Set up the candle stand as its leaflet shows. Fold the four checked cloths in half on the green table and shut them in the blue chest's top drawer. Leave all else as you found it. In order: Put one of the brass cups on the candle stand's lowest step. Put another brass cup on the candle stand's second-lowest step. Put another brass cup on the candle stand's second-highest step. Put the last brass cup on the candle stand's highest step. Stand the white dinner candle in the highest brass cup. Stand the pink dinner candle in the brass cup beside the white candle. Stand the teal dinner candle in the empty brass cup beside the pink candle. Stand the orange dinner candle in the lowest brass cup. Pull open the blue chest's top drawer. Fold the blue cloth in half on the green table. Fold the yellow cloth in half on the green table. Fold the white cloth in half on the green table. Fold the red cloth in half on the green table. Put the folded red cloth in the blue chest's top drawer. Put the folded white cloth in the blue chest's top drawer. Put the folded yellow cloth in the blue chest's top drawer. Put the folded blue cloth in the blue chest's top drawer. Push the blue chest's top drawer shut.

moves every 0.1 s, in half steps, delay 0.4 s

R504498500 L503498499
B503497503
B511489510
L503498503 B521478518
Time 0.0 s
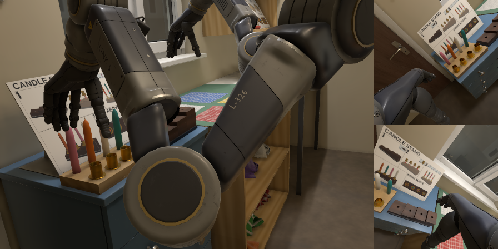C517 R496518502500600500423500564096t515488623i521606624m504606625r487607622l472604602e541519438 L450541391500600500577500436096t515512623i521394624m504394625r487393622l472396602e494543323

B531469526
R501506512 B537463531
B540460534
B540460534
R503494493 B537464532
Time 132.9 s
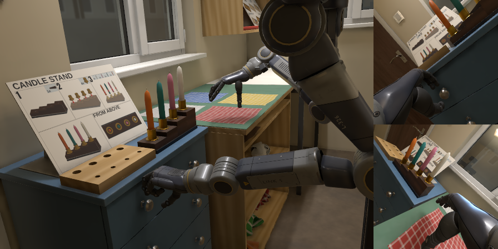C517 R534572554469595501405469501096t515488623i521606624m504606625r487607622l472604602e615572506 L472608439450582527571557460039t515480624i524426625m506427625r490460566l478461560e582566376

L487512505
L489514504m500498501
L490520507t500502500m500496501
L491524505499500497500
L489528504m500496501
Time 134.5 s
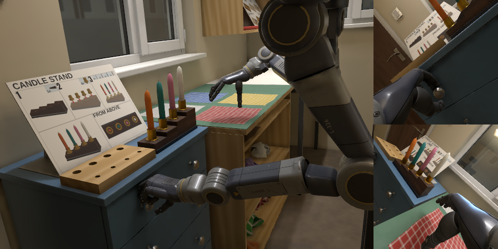C517 R534571554469595501405469501096t515488623i521606624m504606625r487607622l472604602e615572506 L467614442449581528571558461034t515478624i524429625m506430625r490460566l479461560e575570377

Lt500496500
Lt500496500
Lt500496500
Lt500496500
Lt499496500
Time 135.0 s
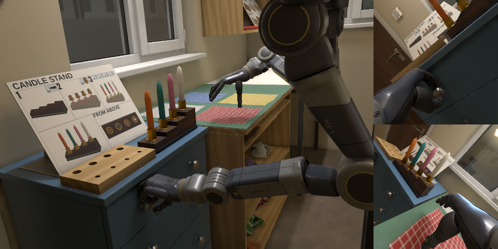C517 R534571554469595501405469501096t515488623i521606624m504606625r487607622l472604602e615572506 L467614442449581528571559461025t515470624i524429626m506430625r490460566l479461560e575570377

Lt499496500
Lt500496500
Lt500496500
Lt500496500
Lt500500499i500502499m500499500
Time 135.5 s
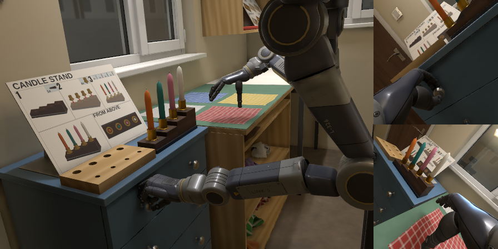C517 R534571554469595501405469501096t515488623i521606624m504606625r487607622l472604602e615572506 L467614442449581528571558461020t515464624i524429626m506430625r490460566l479461560e575570377

Lt501489496i499508499m500505499r500500499l500500499
Lt502479491i499512497m499510497r500500497l500500497
Lt503474488i498515496m499513496l501500497
Li498512496r500500497
Li498513496r500500497l501499498
Lm500513495l500500498
Lr500500497l500500498
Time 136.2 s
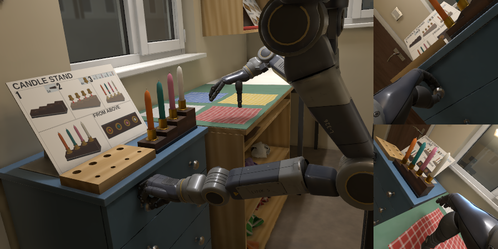C517 R534571554469595501405469501096t515488623i521606624m504606625r487607622l472604602e615572506 L467614442449581528571558461013t515459624i524431625m506431625r490460565l479461559e575570377

Ll500500498
Lr500499497l500499498
L503506497
L506506496
L512504492t503477489i499514496r499499499l500499498
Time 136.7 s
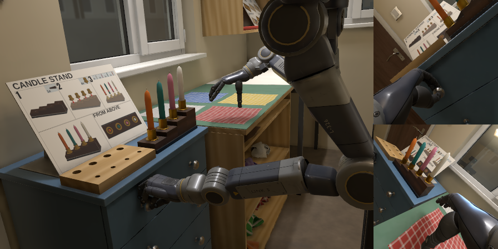C517 R534571554469595501405469501096t515488623i521606624m504606625r487607622l472604602e615572506 L467615442449582528571558461011t515457623i523432625m506431625r490460560l479460555e575570377

L521504487
L529504484t503480490m499515494r500499499
L534504482t502484492i498517495m499519493r500499499
L537504479t502484491i497518495m499517494
L540504478
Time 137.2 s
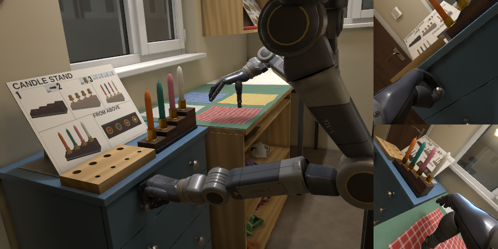C517 R534572554469595501405469502096t515488623i521606624m504606625r487607622l472604602e615572506 L467615442449582528571558461011t515456623i523431625m507430625r490459558l479459552e575570377

L537504481
L530504482
L524504484
L523504488
L517504490
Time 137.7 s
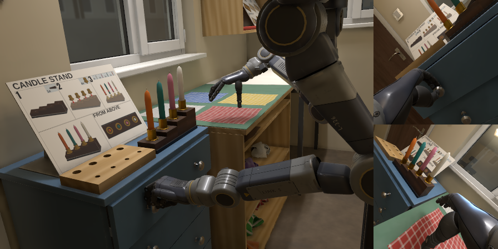C517 R534571554469595501405469501096t515488623i521606624m504606625r487607622l472604602e615572506 L473615438450582528572558461007t515450620i524427626m506427626r490458556l478459551e580566373

L514504493
L510504493
hold
hold
L509504495t504483491r500499499
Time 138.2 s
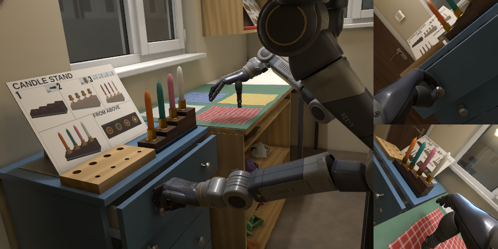C517 R534572554469595501405469501096t515488623i521606624m504606625r487607622l472604602e615572506 L479615436450582528572558461008t515450620i524427626m506427626r490458556l478459551e584563370

L515504491t504482490i498519495
L523504486
L531504483
L537504479
L540504478
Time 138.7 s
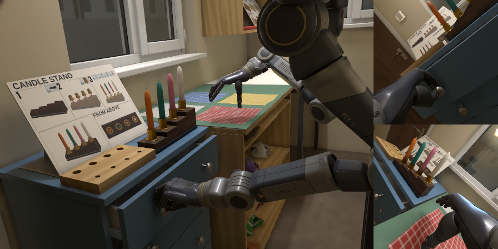C517 R534572554469595501405469502096t515488623i521606624m504606625r487607622l472604602e615572506 L480615435450582528572558461007t515450620i524427626m506427626r490457556l478459551e584563369

L541506476
L543506477
L543506477
L543506477
L543506477
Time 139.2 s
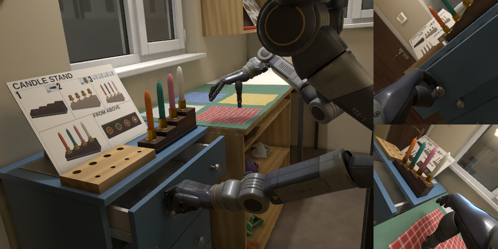C517 R534571554469595501405469501096t515488623i521606624m504606625r487607622l472604602e615572506 L486615431450582528572558461007t515450620i524427626m506427626r490457556l478459551e588558365

L543506477
L543506477
L543506477
L543506477
L543506477
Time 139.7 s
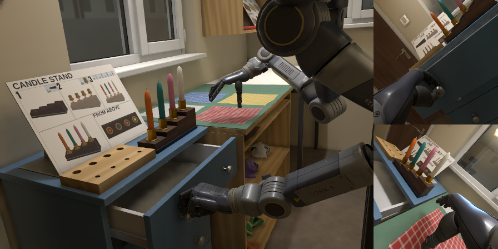C517 R534572554469595501405469501096t515488623i521606624m504606625r487607622l472604602e615572506 L497615425449582528572558461007t515450620i524427626m506427626r490457556l478459551e593550359

L543506477
L543506477
L543506477
L543506477
L539508480
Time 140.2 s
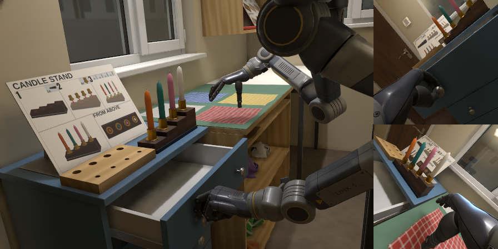C517 R534571554469595501405469501096t515488623i521606624m504606625r487607622l472604602e615572506 L507615420449582528572558461007t515450620i524427626m506427626r490457556l478459551e597543354

L534508482
L525508487
L519506491
hold
Lm499518494
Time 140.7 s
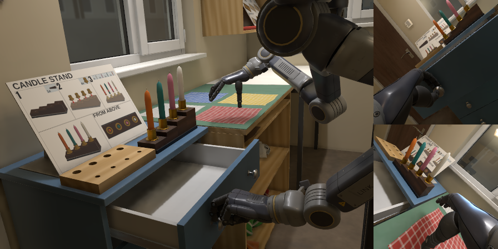C517 R534571554469595501405469501096t515488623i521606624m504606625r487607622l472604602e615572506 L516615415449581528572558461007t515450620i524427626m506427626r490457556l478459551e600535351

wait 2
L509506495
L513506495
L519506491
L525506487
L528506486
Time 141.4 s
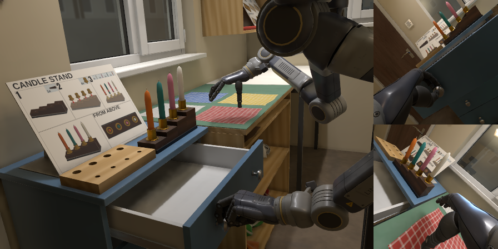C517 R534571554469595501405469501096t515488623i521606624m504606625r487607622l472604602e615572506 L518615413449582528572558461007t515450620i524427626m505427626r490457556l478459551e600533350

L528506486
L525506487
L525506487
L525508487e496490489
L527506488e488492482
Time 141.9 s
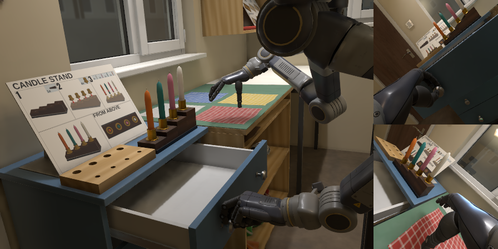C517 R534571554469595501405469501096t515488623i521606624m504606625r487607622l472604602e615572506 L522615411449581528571558461007t515450620i524427626m505427626r490457556l478459551e601531349

L526504490503500499500e461496455
L527506488501500498500e433502434
L523508488e450502454
L517506492e481498483
hold
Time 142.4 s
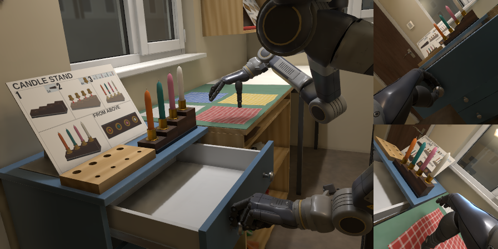C517 R534571554469595501405469501096t515488623i521606624m504606625r487607622l472604602e615572506 L527615409449581528571558461007t515450620i524427626m505427626r490457556l478459551e600528347

L508506497498502499500
hold
hold
L505504498t502491496i499510498m500509497
L503502499t499500500i500501500m500501500
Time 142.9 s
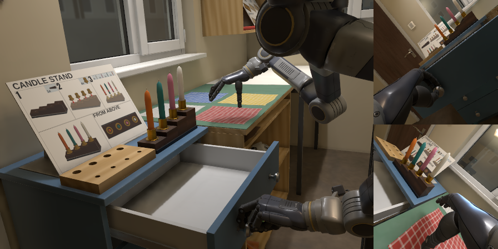C517 R534571554469595501405469501096t515488623i521606624m504606625r487607622l472604602e615572506 L531615407449581528572558462007t515449620i524427626m505427626r490457556l478459551e591528338

Lt500502500i500499500m500499500e491500492
L503500499t500503500i500498500m500498500e484500486
L502496501t500504500i500497499m500497499e483500488
L500494500t500516502i500494499m500494499r500501502l500501501e480498485
L501492498t500522503i500496499m501494499r500503503l500502505e475500482
L503490499t501520503i500501500m501494500r500502506l500501504e468502479
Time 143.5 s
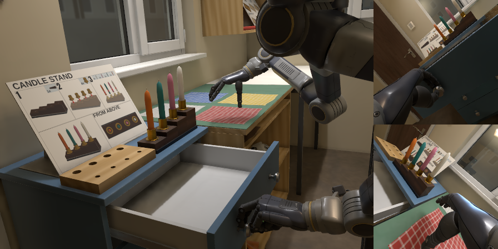C517 R534571554469595501405469502096t515488623i521606624m504606625r487607622l472604602e615572506 L531615407449582528572558461010t514450620i524425627m505425626r490457556l478459551e590528337

L503488497t501513502i500505500m501494500r500501504e458500475
L504488495i500506500l501501504e452502475
L506490496t500504501r500500502l501501504e461502481
L506494496m500501501r500500502e475500487
Li500501500m500504500r500500502l500500502e488498493
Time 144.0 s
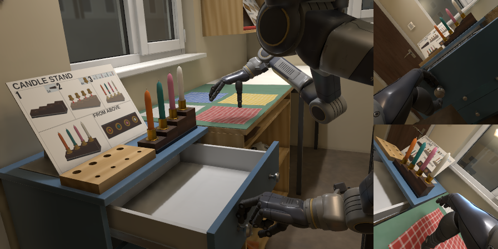C517 R534571554469595501405469501096t515488623i521606624m504606625r487607622l472604602e615572506 L532613407450582528572558461039t515474623i524421626m506419625r490460560l478460555e584528333

L503498499m500507500r500500502
Lm500507500r500500502
Lm500507500r500500502
hold
hold
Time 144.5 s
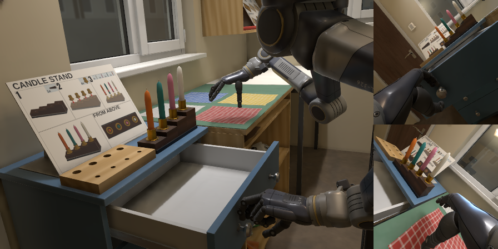C517 R534571554469595501405469502096t515488623i521606624m504606625r487607622l472604602e615572506 L533611406450582528572558461042t515480625i524426626m506419625r490460564l479461559e575528328

L500502500
hold
hold
L500500500
hold
hold
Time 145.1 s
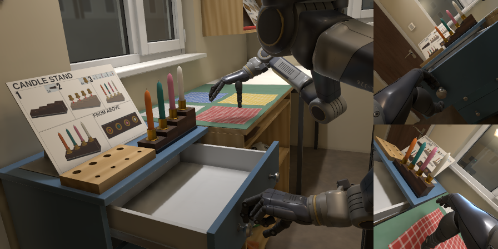C517 R534571554469595501405469501096t515488623i521606624m504606625r487607622l472604602e615572506 L533611406450582528572558461038t515480625i524426626m506427625r490460566l478461560e575528328

R500496500 L500496500
R500484500e502484501 L500484500e500484500
R501468498e501466498 L501468498e500468500
R503456499e500458500 L501456498e500456500
R501448498e501456507 L500448500e501450498
R500448500e501456507 L500450500e501452498
R500454500e501458503 L500456500e500458500
R500462500e499460497 L500464500e500462500
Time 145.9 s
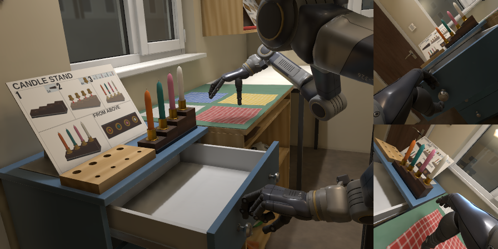C517 R534568554469595501405469502096t515488623i521606624m504606625r487607622l472604602e615568507 L533607406450582528572558461038t515480625i524426626m506427625r490460566l478461560e575524328

R500460500e501460498 L500460500e500460500
R501460498e501460498 L501460498e500460500
R501466498e499462493 L501468498e499466502
R500480500e496470489 L500480500e498478504
hold
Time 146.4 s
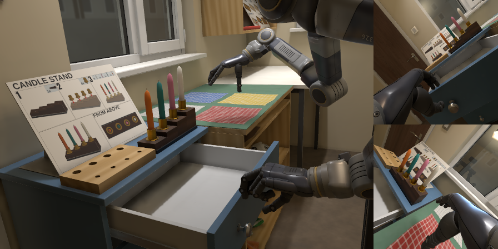C517 R534555554469595501405469501096t515488623i521606624m504606625r487607622l472604602e615556508 L533594406450582528572558461038t515480625i524426626m506427625r490460566l478461560e576512328

hold
hold
hold
R501498498
L497500501
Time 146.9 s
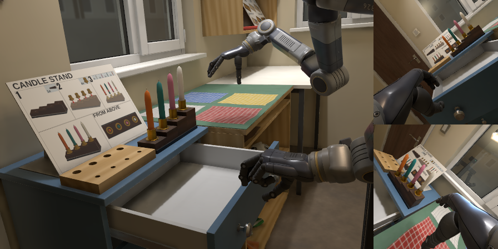C517 R534548554469595501405469501096t515488623i521606624m504606625r487607622l472604602e615548506 L533587406450582528572558461038t515480625i524426626m506427625r490460566l478461560e575504328

L489500506
L475498513
L457498523501502498500
L442500532499504497500
L431500538e490530509
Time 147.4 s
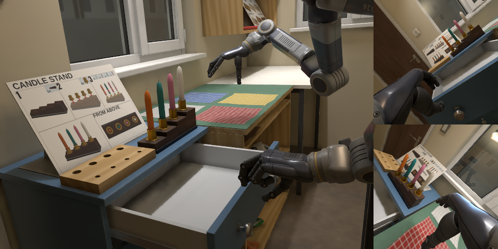C517 R534548554469595501405469501096t515488623i521606624m504606625r487607622l472604602e615548506 L532588406450582528572558461038t515480625i524426626m506427625r490460566l478461560e575504328

L425498541498502499500e487538514
L422498542500504500500
L423498541500504500500
L425498541498502499500
L425498541498502499500e503552538
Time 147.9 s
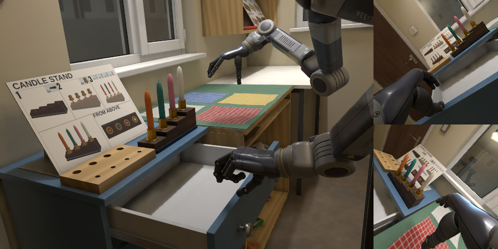C517 R534548554469595501405469502096t515488623i521606624m504606625r487607622l472604602e615548506 L517588414451583529572556459038t515480625i524426626m506427625r490460566l478461560e574510330

L423498541501504498500
L429498539
L435500533498502499500
L449500526e513544560
L468498519e508530543
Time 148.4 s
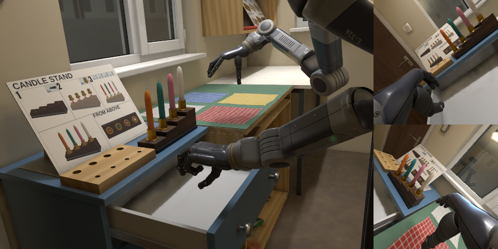C517 R534548554469595501405469502096t515488623i521606624m504606625r487607622l472604602e615548506 L496588426453583529571555456038t515480625i524426626m506427625r490460566l478461560e573523338

L483498510
hold
hold
hold
hold
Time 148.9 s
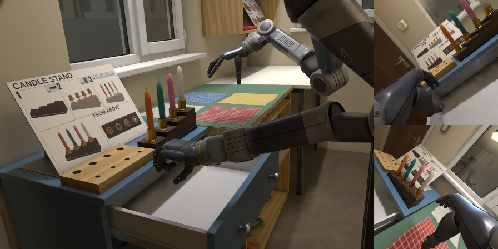C517 R534548554469595501405469502096t515488623i521606624m504606625r487607622l472604602e615548506 L482588434454584530571554455038t515480625i524426626m506427625r490460566l478461560e575536353

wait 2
L502496505503502499500
L507488523507506499500e500504509
L512478547514512497500e499510517
L521466572519518495500e498516525
L528452595524524495500e494522533
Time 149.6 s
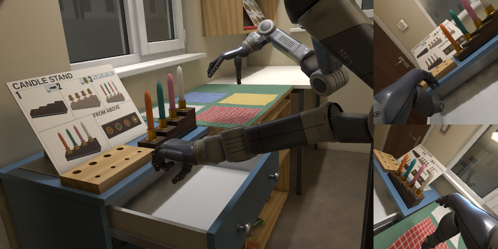C517 R534548554469595501405469501096t515488623i521606624m504606625r487607622l472604602e615548506 L481588434455584530571554455038t515480625i524426626m506427625r490460566l478461560e575536354

L535438609529530493500e490526542
L543426617530536491500
L549416618526540492500
L552410610521544492500e473532560
L554410596515546491500e466530564
